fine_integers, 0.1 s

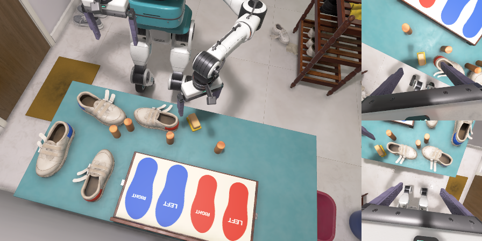R 438 -46 324, 0 0 -100, 0 -100 0, 128. L 574 281 173, -1 0 -100, 55 -84 -1, 128. Base. Camera 998 263 961, -41 -4 -91, -17 98 3
43785,-4645,32365,31410,7,4,12800,57442,28060,17258,-30074,-8959,96,12800,0,0,0

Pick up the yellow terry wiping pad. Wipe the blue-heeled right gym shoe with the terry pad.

43792,-4648,32361,31414,4,-1,12800,57410,28058,17224,-30117,-8970,36,12800,1,0,0
